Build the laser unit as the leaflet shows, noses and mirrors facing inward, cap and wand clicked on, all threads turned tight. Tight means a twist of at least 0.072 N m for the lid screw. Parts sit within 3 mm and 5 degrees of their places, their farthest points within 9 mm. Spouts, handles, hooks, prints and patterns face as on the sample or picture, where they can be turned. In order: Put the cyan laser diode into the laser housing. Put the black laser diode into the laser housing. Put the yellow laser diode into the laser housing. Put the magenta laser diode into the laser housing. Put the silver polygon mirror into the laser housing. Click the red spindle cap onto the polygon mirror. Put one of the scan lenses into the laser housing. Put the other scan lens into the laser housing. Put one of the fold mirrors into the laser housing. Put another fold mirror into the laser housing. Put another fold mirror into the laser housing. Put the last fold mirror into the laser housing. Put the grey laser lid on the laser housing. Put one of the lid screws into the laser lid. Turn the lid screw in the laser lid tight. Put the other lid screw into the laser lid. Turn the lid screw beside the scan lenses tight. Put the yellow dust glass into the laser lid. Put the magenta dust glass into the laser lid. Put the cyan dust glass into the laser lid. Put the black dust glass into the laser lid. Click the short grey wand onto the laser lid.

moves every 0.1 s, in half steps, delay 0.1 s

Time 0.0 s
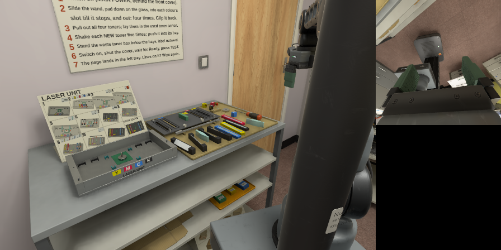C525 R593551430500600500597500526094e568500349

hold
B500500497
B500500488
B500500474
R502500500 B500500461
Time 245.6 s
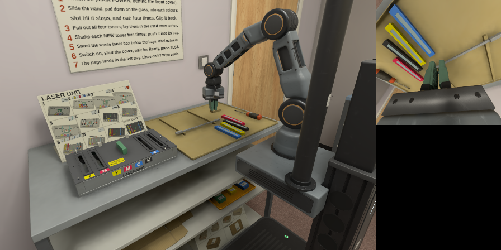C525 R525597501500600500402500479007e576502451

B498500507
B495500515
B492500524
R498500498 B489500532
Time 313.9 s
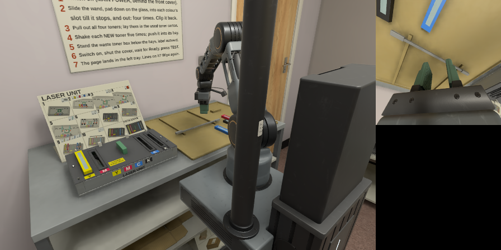C525 R518602512499600500472500404033e533513439

R579500575500548500500
R579500577500548500500
R579502575500548498500
R577502573502548498500
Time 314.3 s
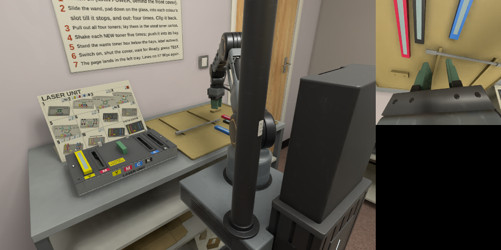C525 R535602528499600500440499420033e540522450

R575506571502546500500
R561524557500538500500
R543544541500528500500
R522558524502514500500
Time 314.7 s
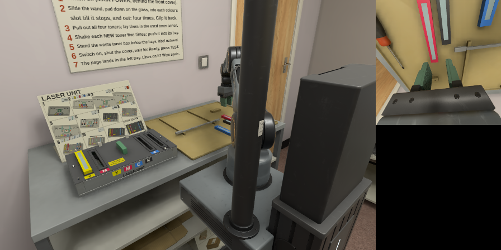C525 R549607541499600500419499441033e546535460

R508558510502504498500
R500540502
R498518500500500500500
hold
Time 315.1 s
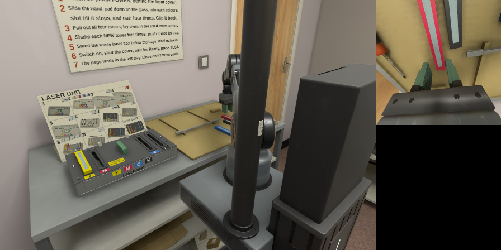C525 R550616542500600500418500443033e546539462

hold
hold
R500508500
R500518500
R500532498
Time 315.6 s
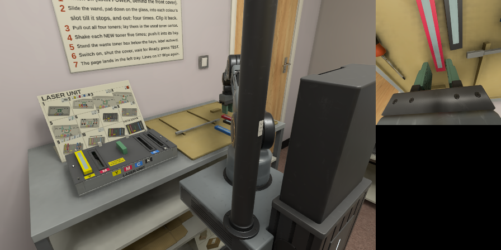C525 R550618542500600500418500443033e546540462

R500540498
R500534500
R500522502
R500510500
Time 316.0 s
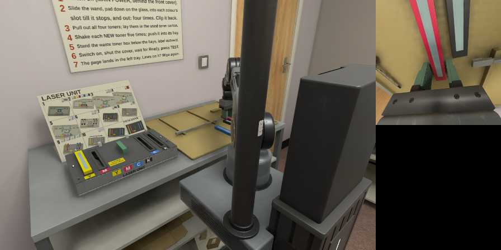C525 R550625542500600500418500443033e546543464

hold
hold
R500500500500500500492
hold
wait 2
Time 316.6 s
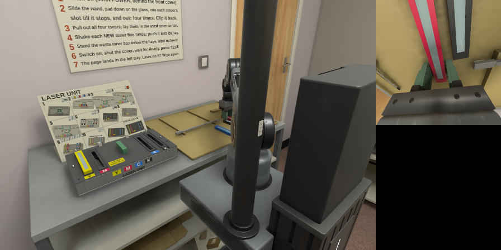C525 R550626542500600500418500443032e546543464

hold
R500500500500500500492
hold
hold
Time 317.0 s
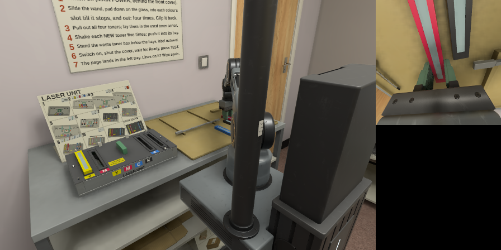C525 R550626542500600500418500443025e546543464

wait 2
R500490500
R500476500
R500448500
R498424500
R494412494500496500500
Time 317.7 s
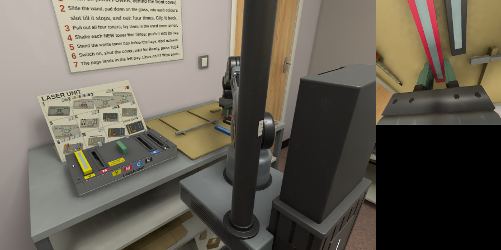C525 R550618542500600500418500443025e546538462

R486414486500490500500
R466436469500478500500
R445464449498466500500
R431486435498456500500
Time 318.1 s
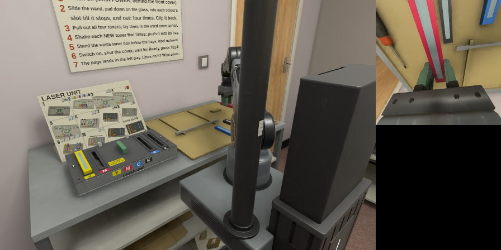C525 R545602537499600501425500434025e543527454

R425494427500450500500
R421498425500448500500
R419500423498448500500
R419500423498446500500
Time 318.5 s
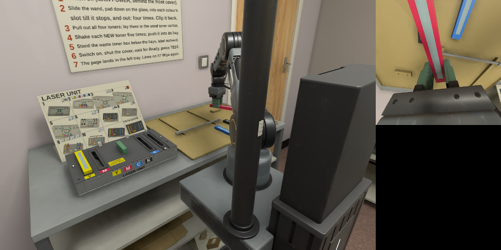C525 R528601521500600501455501411025e536515443

R419500423500446500500
R421500425500448500500
R421500425498448500500
R421498425498448500500
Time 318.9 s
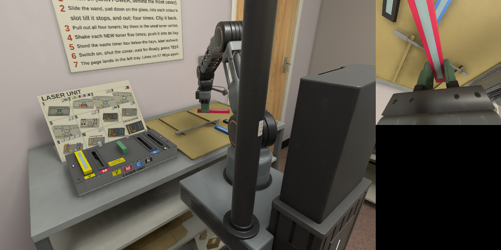C525 R511601504500600501494501400025e530509432

R419498425498448500500
R419500427500448502500
R421500427500448502500
R421500425500448500500
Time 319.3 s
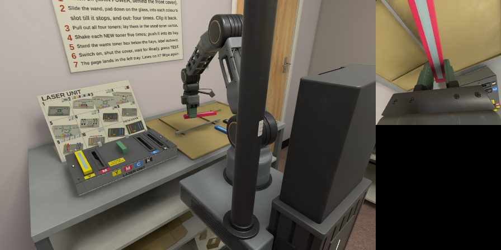C525 R493601488500600501533501406025e526505423

R419500423498448500500
R419500425498448500500
R419498427500448500500
R419498427500448500500
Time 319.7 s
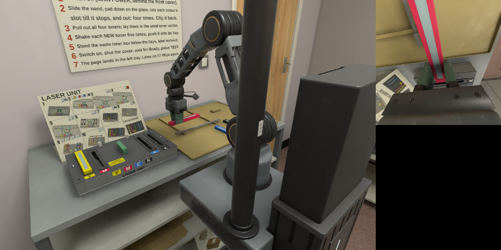C525 R476601471500600500568500426025e521504416

R419500425498448500500
R419500425498448500500
R419500425500448502500
R419500427500448502500
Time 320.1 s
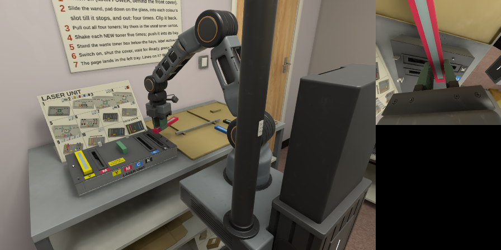C525 R458601454500600500591500458025e515505412

R417500425498448500500
R419500425498448500500
R417500425500448500500
R419500425500448500500
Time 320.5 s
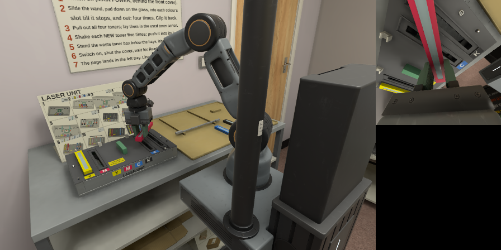C525 R441601438500600500600500497025e506508408

R417500425500448500500
R419500427498448502500
R421502427498448502500
R429510433500454500500
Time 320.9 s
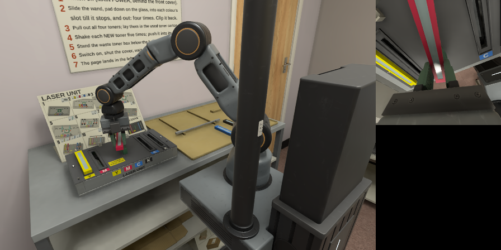C525 R423601421500600500593500537025e495514403

R441520445500462500500
R461530467500476502500
R482534484500488502500
R494524496
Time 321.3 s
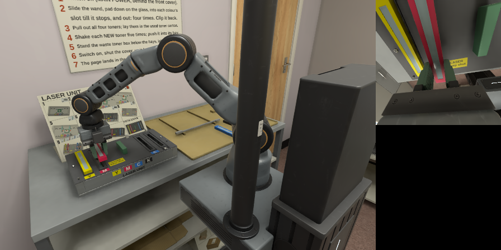C525 R412606411500600500581500558025e487520400

R498510500
hold
hold
R500504500
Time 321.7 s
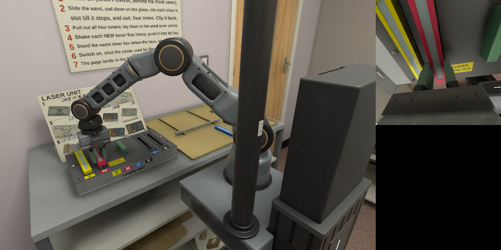C525 R412608410499600500581500559025e487520400

R500508500
R500512500
R500514502
R500512502
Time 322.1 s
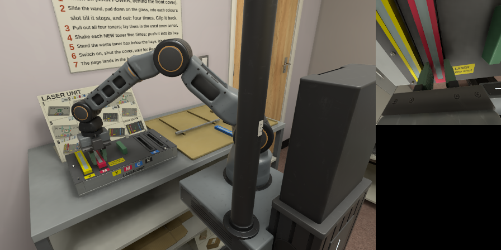C525 R412611410499600500581500559025e486521400

R500506500
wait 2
R500502500500500500510
R500502500500500500505
hold
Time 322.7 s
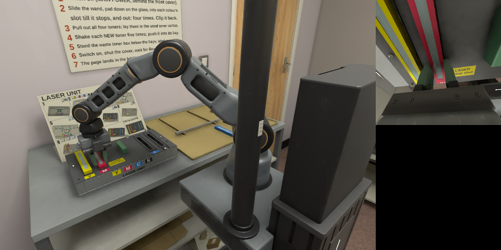C525 R412612410500600500581500559025e486522401

hold
hold
hold
hold
hold
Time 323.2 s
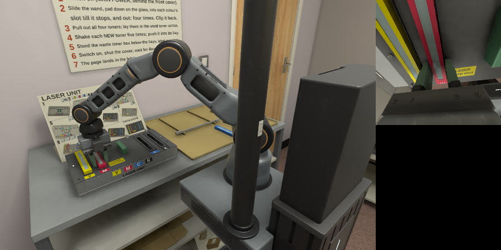C525 R412612410500600500581500559030e486522401

R500486502
R504470504500500500508
R522458512
R542458521
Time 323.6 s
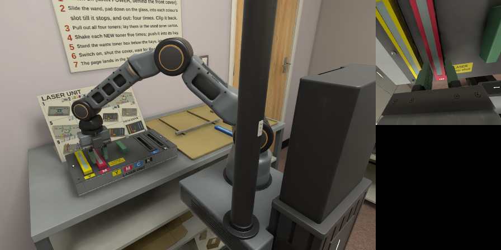C525 R414606411500600500581500559030e489518401

R565472535
R585488547
R593496553
R595498553
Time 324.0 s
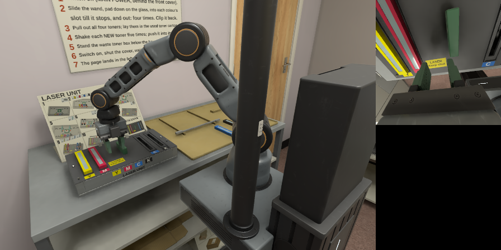C525 R431603421499600500581501559038e501509403

R595500551
R597500553
R597500553
R597500553
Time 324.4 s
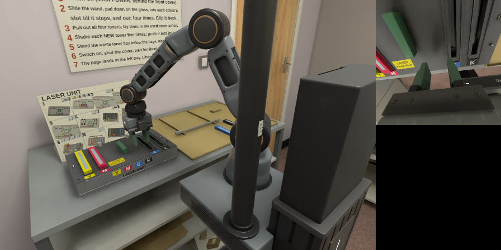C525 R452603432499600500581501559038e515503405

R597500553
R597500555
R595500555
R597500553
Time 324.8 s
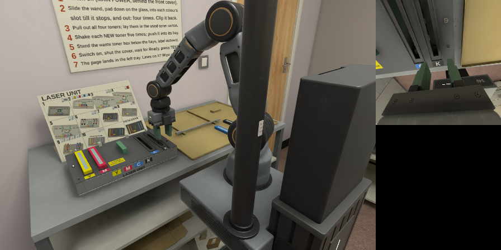C525 R473603444499600500581501559038e526500405

R597500553
R595500553
R597500555
R597500555
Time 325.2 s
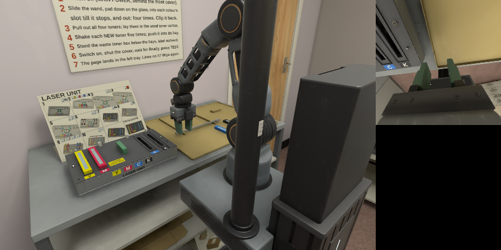C525 R494603455499600500581501559038e534498404

R597500555
R597500555
R597500555
R597500557
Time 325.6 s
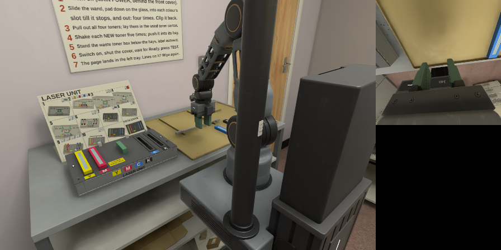C525 R515603467499600500581501559038e537498406

R597498557
R597500557
R597502555
R593506553
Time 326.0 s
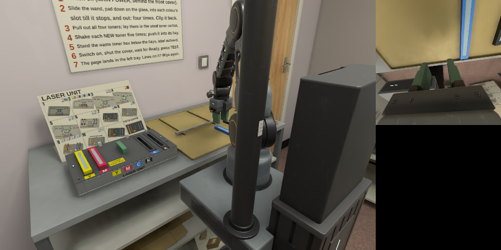C525 R536603478499600500581501559038e541500413

R577524543
R555544533
R530556520
R512556510
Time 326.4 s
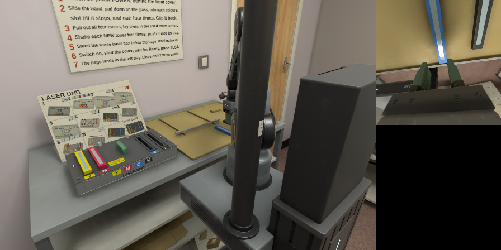C525 R548611485499600500581500559038e544503423

R504540502
R500518502
hold
hold
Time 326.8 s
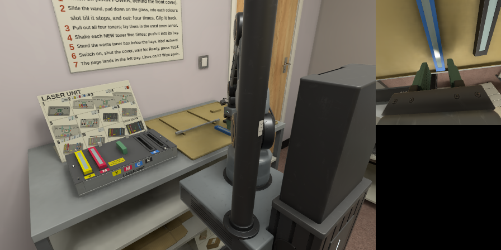C525 R548616486500600500581500559038e545505427

R500500500
hold
R500502500
R500508500
R500516500
R500530500
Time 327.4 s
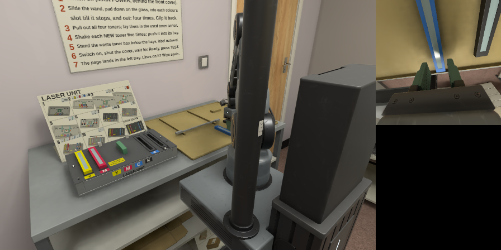C525 R548618486500600500581500559038e545506429

R500540500
R500536502
R500524500
hold
